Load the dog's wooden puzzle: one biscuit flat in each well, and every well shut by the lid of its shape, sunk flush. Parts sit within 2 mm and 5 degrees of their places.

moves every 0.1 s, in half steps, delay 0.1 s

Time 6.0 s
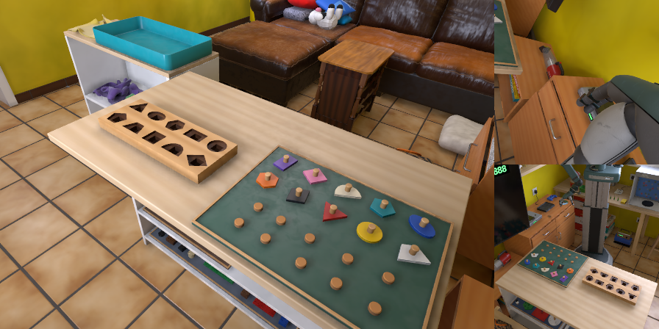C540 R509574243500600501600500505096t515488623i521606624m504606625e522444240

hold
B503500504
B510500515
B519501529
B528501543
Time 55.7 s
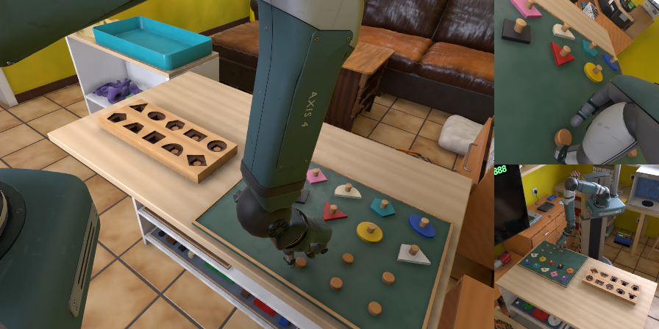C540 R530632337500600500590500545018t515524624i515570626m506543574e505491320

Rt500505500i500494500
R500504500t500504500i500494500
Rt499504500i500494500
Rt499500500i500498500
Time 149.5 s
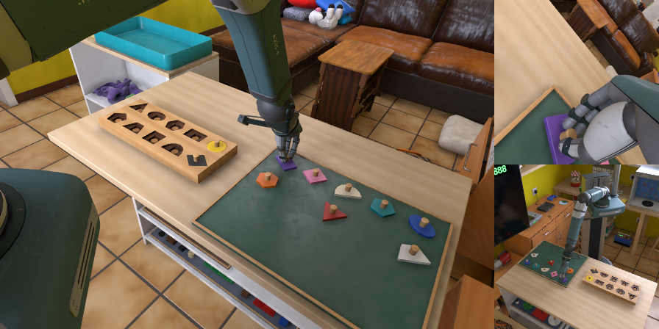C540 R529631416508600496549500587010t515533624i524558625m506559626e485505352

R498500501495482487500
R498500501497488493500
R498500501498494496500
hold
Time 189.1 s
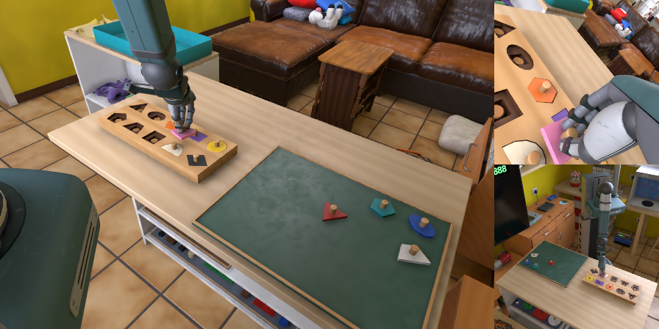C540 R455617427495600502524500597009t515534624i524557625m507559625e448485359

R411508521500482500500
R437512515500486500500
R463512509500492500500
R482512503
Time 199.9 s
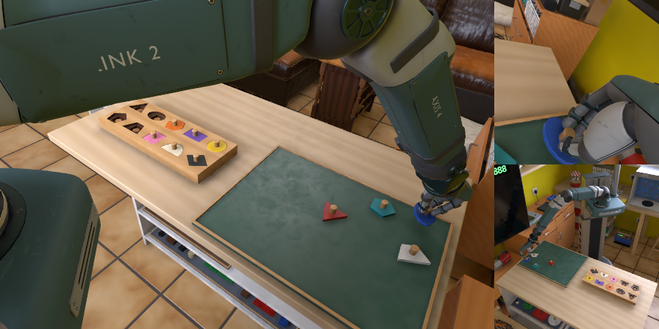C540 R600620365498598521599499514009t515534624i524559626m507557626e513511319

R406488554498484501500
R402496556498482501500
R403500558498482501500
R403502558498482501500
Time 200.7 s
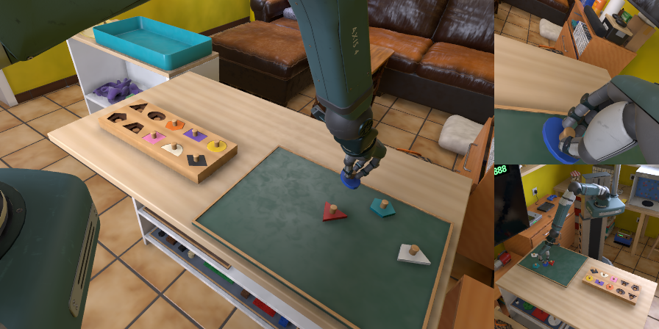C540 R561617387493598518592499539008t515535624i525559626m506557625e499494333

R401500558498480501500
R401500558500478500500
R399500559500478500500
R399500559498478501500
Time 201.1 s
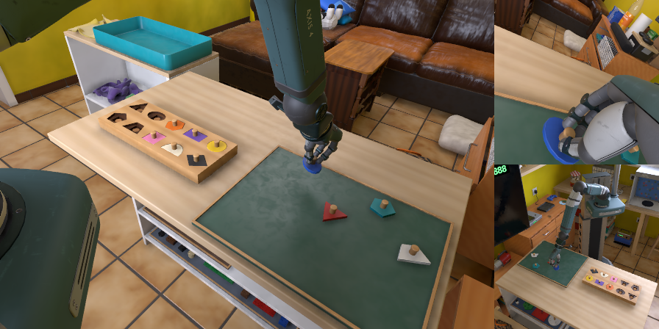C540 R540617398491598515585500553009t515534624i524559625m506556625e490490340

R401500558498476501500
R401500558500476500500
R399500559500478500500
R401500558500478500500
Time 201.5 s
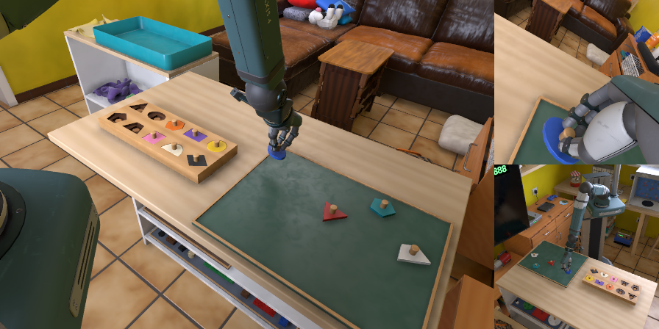C540 R521617409489599513576500565009t515534624i524559625m506556625e480488347

R401500558500476500500
R400500557499476498500t500505499m501500500
R398500557500476500500
R398498557500478500500
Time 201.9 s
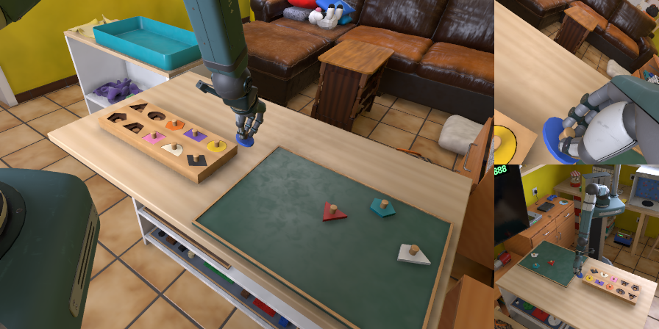C540 R498617423488599510562500579009t515534624i524559625m506556625e470489354

R400498557498478501500
R400498557499478498500
R398500557499478498500
R398500557500478500500
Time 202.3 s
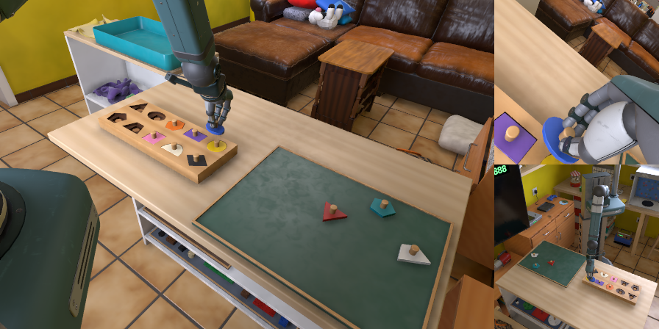C540 R477617434487599507548500588009t515535624i524559625m507557626e459490359

R399500555500480500500
R399500555500480500500
R400500557501480497500
R400500557501480497500
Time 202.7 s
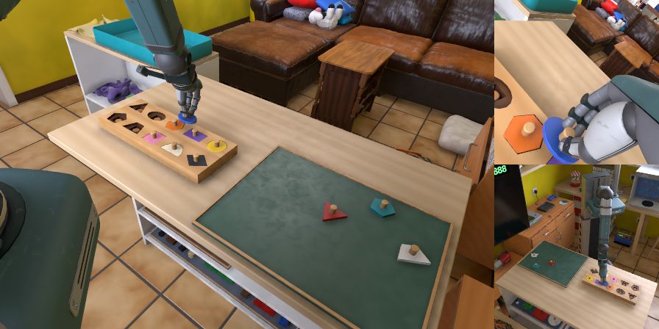C540 R456617446487599504533501594009t515535624i524559625m507557626e448495364

R406502550500482500500
R415506546500484500500t502504499i499496499
R438512534502488499500
R463514520
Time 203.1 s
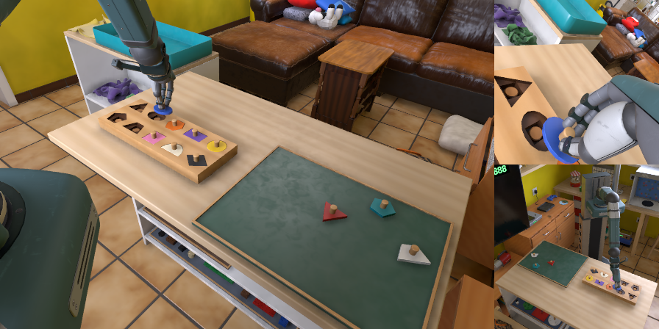C540 R436617458488599502520500598009t515535624i524559626m507557626e439502367

R482510508500498500500
R492508501
R498504501
hold
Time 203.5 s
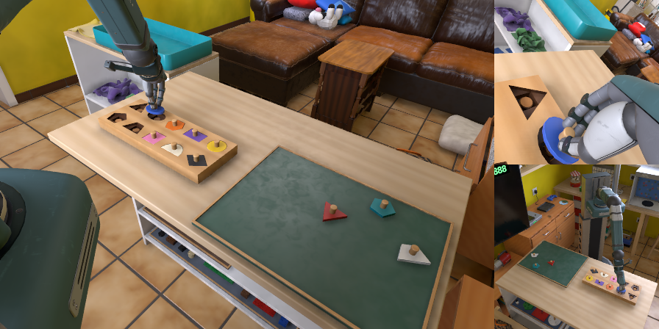C540 R431620460488599502516500599009t516534624i524559626m507557626e436505368

hold
hold
R504508498502508506500
R507516497504514509500
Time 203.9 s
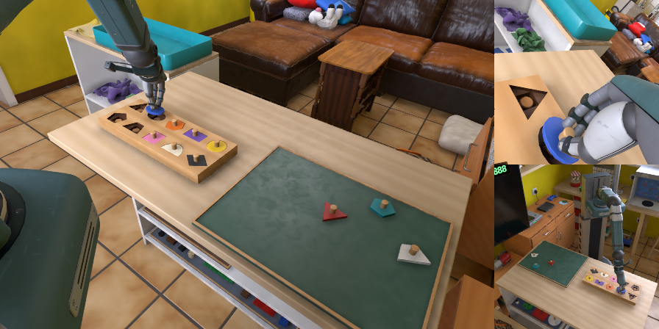C540 R431620460488599502517500599009t516534624i524559626m507557626e436506368

R506516498
R502512499
R501512502
R500514500
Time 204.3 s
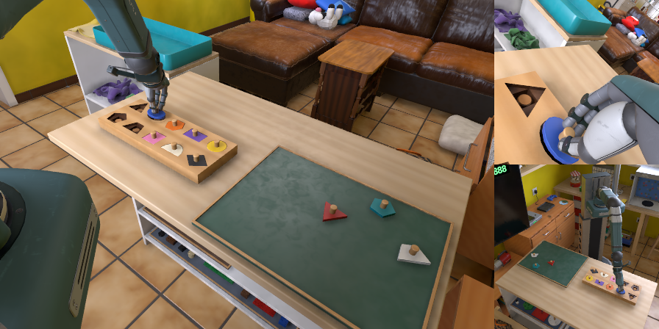C540 R432624460484599504523500597009t516534624i524559626m507557626e437508369

R499516498
R499516498
R500512500
hold
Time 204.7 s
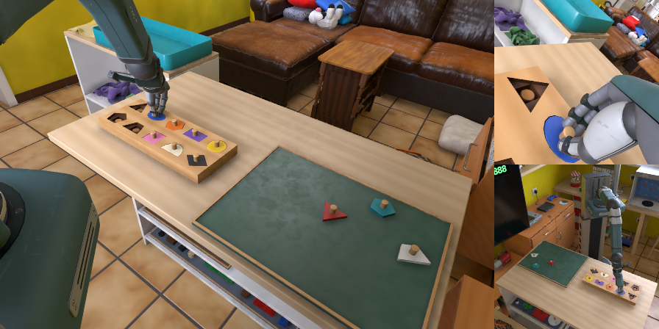C540 R432627460484599504522500597009t516534625i524559626m507557625e437510369

hold
Rt500503499i499497499
Rt500501500i500499500
Rt500499500i500501500m500501500
Rt500497500i500503500m500504500
Rt500495500i500505500m500506500
Rt500494500i500506500m500509500
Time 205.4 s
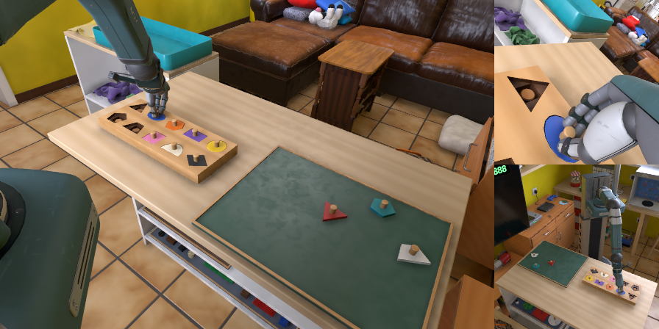C540 R432627460484599504522500597013t516532625i524562626m507559625e437511369

Rt500496500i500504500m500506500
hold
hold
hold
R500496500i500499500
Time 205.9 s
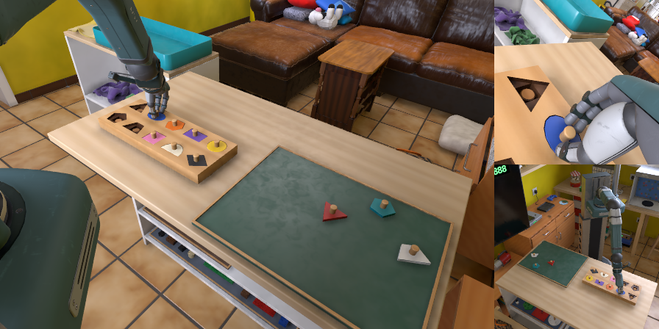C540 R432627460484599504522500597023t516528625i524566626m507566625e437511369

R500480500
R504464498
R522458485499500498500
R543466467498500494500
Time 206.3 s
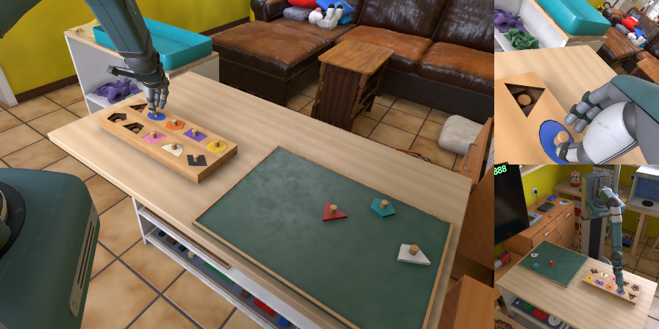C540 R433622459484599504523499597023t516527625i524565626m507566625e437507369

R564480452497500493500
R580492441496502491500
R584498437496502491500
R586500436497500488500
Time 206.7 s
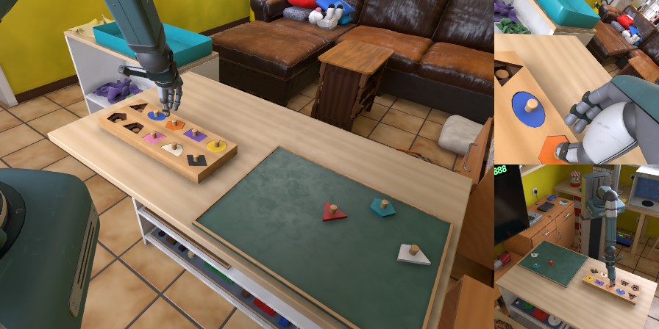C540 R447618448490599503523500597023t516527625i524565626m507566625e443497365

R588500435497500488500
R589500437495502489500
R591500437495504489500
R589500437495504489500
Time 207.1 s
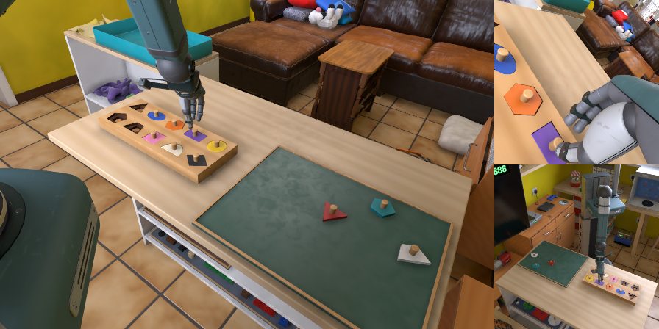C540 R466618435499600501525500597023t516527625i524565626m507566625e452491361

R588500435495504489500
R588500435497504488500
R590502435497506488500
R591500437495506489500
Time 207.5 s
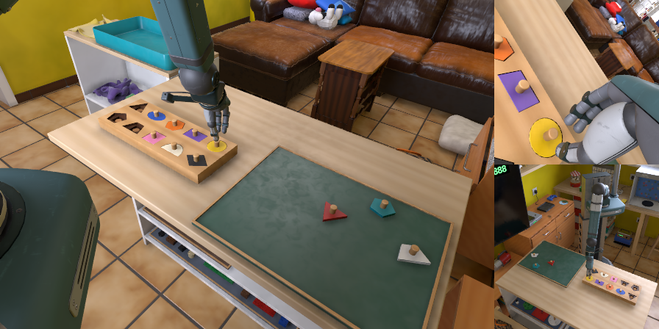C540 R482618422506600499527499596023t516527625i524565626m507566625e462487357

R591500437495506489500
R590500435495506489500
R589500433495508489500
R588500435495508489500
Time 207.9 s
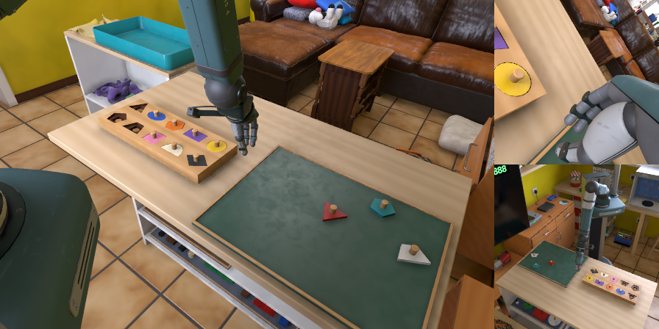C540 R501618409513599496531500595023t516527625i524565626m507566625e472485351

R588500435495508489500
R590500435495508489500
R592500434495508489500
R590500435495508489500
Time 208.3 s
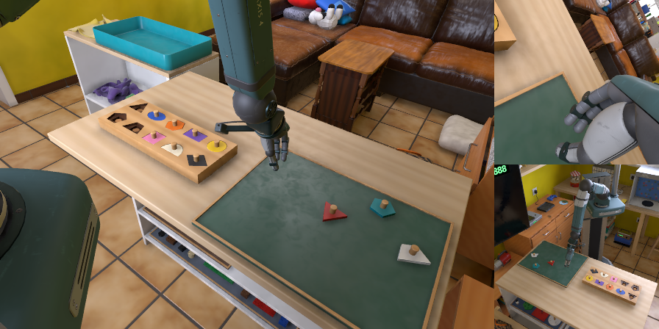C540 R522618393521597491537500593023t516527625i524565626m507566625e481485344

R590500435495508489500
R590500435495510489500
R589502433495510489500
R589502433494508490500
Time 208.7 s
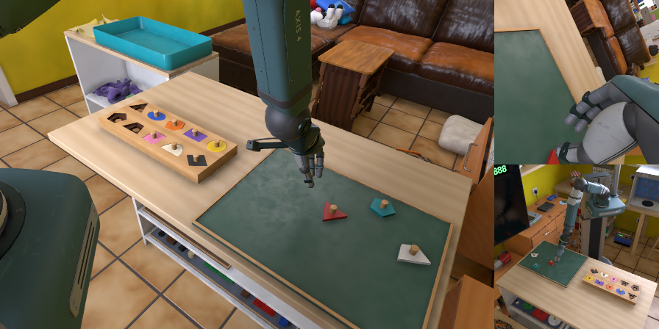C540 R542618380528595487543499590023t516527625i524565626m507566625e490486337

R590500435494508490500
R588500435494508490500
R587500434495508489500
R587500434495508489500
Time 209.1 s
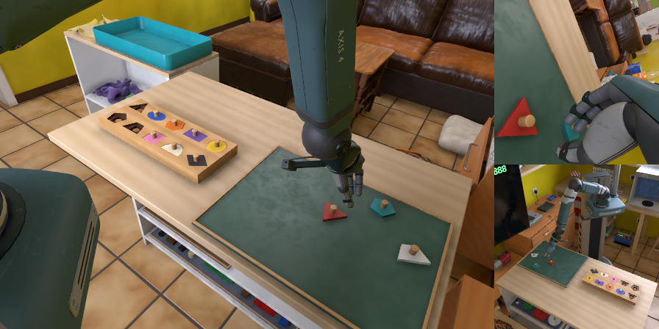C540 R561618366534592481549500587023t516527625i524565626m507566625e499489329

R589500433494508490500
R587504434494508490500
R580512441494506492500
R569520448494506492500
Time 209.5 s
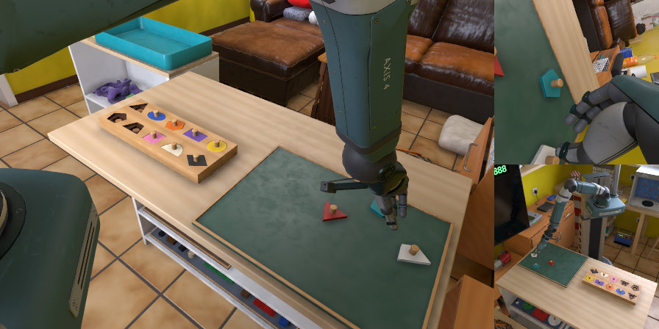C540 R577619354539589476553500585023t516527625i524565626m507566625e506493321

R546524464
R523526482498502496500
R510518492
R503510497
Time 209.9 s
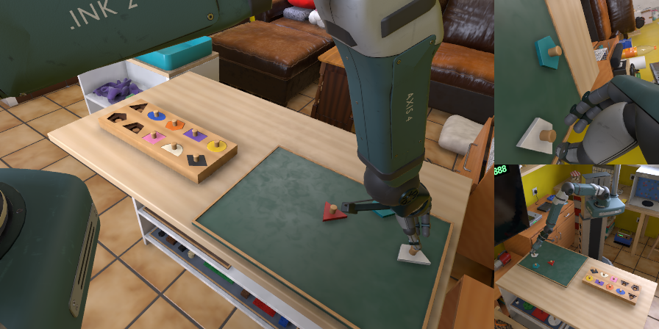C540 R588623346541587472556500583023t516527625i524565626m507566625e511501317

hold
hold
hold
R500512500
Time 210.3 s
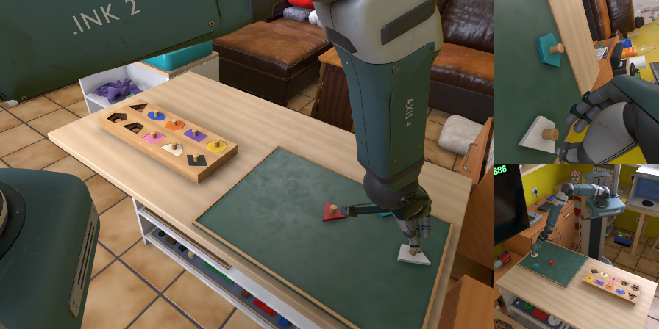C540 R588625345542587472556500583023t516527625i524565626m507566625e511502317

R500524500
R500526500
R501520502t500506500i500494500m500495500
R500512500
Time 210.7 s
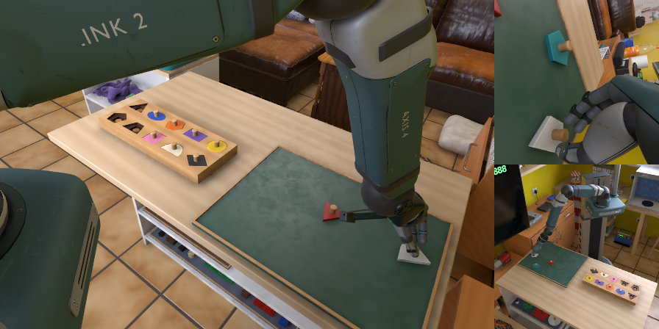C540 R588629345542587472556500583023t516527625i524565626m507566625e512505317

R498508501i500493500m500494500
Rt500505500i500493500m500494500
Rt499500500m500494500
Ri499499499m499497500
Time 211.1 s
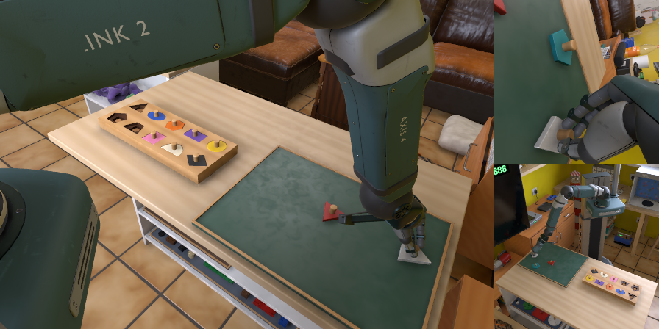C540 R588631345542587472556500583011t516533625i524558626m507560626e512507317

Rt500504499i499497499m499499499
R500500500501502502500
R502498499506510508500
R504498498511518515500
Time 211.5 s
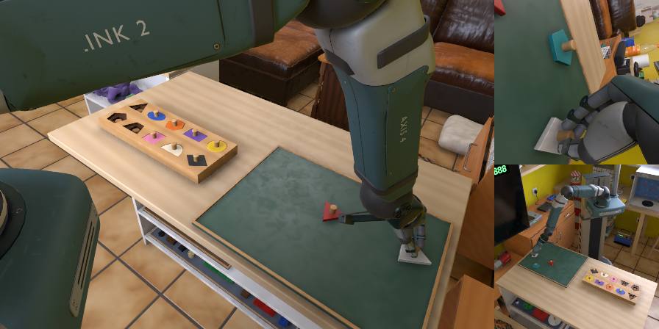C540 R588631345541587472556500583010t515532625i524556626m506558626e512507317

R506498498514522518500
R504498498516526517500
R504498498518528517500
R504498498518528517500
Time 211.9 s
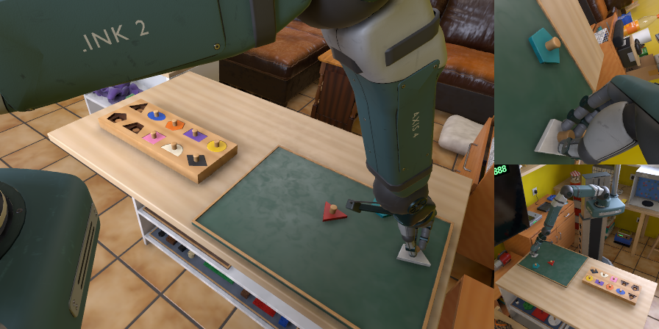C540 R588631345524594477570500571010t515533625i524556626m506558626e513506316

R505498496517528515500
R503498497517528515500
R503500497518528512500
R503500497517528510500
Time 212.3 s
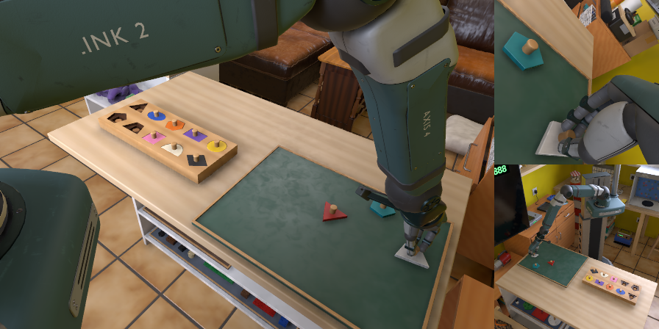C540 R589630345509599486584500555010t515533625i524556626m506558626e513507315

R503500497519528509500
R501498497519530509500
R501498497520530507500
R500500496519530505500
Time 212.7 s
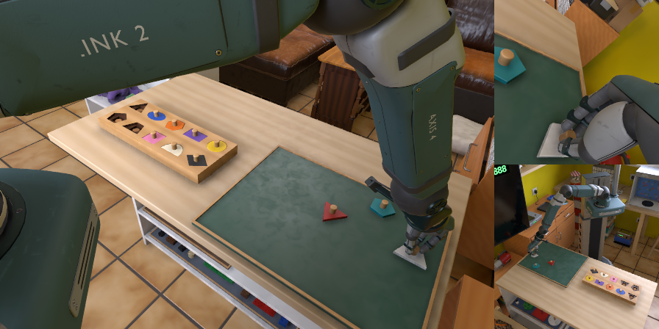C540 R589630345500600500594500535009t515533625i524556626m506558626e514507314

R500500496519528505500
R500500496519528505500
R500500496521530504500
R500502494522530502500
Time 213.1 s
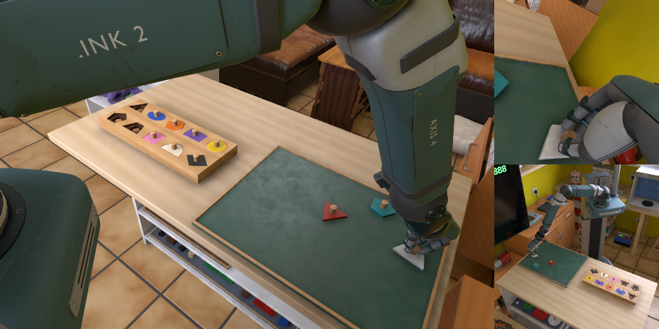C540 R589630345498599515599500513009t515533625i524556626m506558626e514507313

R498502494522528500500
R498502496522526500500
R498502496523526499500
R498502496524526496500
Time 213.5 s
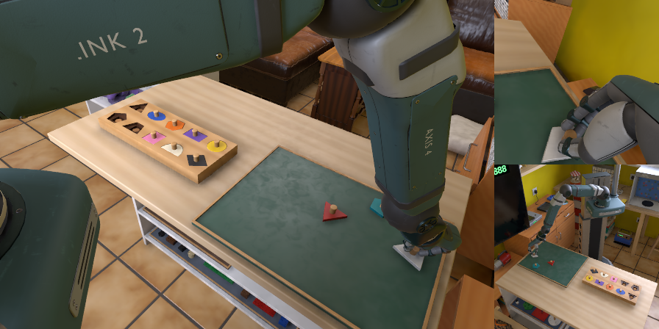C540 R589630344503595532600500493009t515533625i524556626m506558625e514507312

R498502494524524496500
R496502495520520496500
R497502497516514498500
R499502498510510498500t501503499i500499499
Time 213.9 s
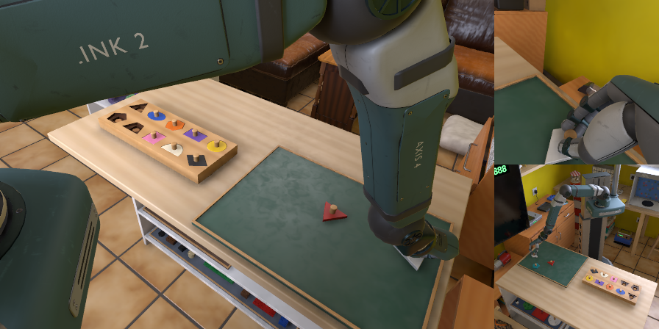C540 R589630344511589544597500477009t515533625i524556626m506559625e515508311

Rt500501500i500499500m500499500
Rt500499500i500501500m500501500
R500500500500500500500t500497500i500503500m500504500
Rt500495500i500506500m500506500
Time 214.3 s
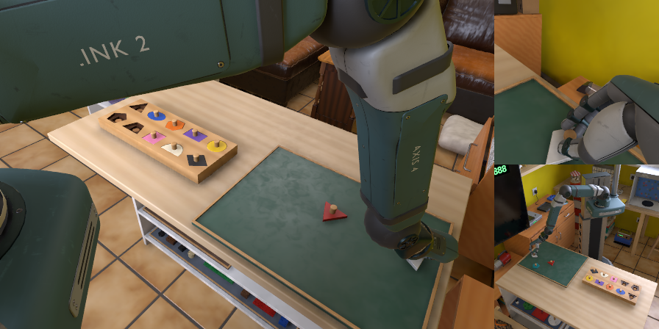C540 R589631344513587548596500473011t515532625i525557626m506559625e515508311

Rt500492499i499512499m500509500
Rt500496500i499508500m500505500
hold
R498500501498498501500
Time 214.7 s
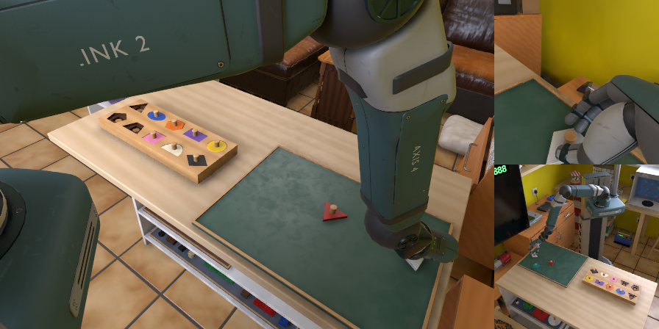C540 R589631344513587548596500473027t515525625i524567626m506567625e515508311

R501498502490492502500t501501500
R502498504482482503500
R502498506476476504500
R502498504476474504500
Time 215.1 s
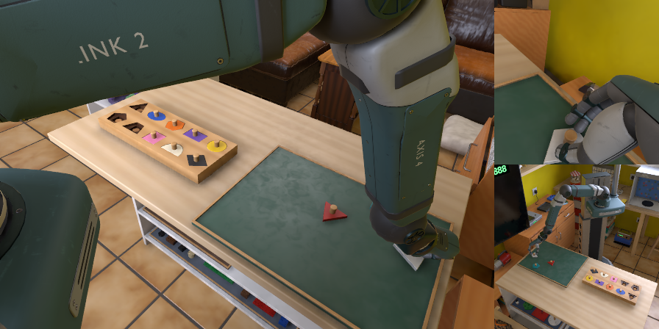C540 R589631344508591541598500482026t515526625i524567626m506567625e515508312

R503496503476474504500
R502496506477472501500
R502498506476472499500
R500498504478472498500
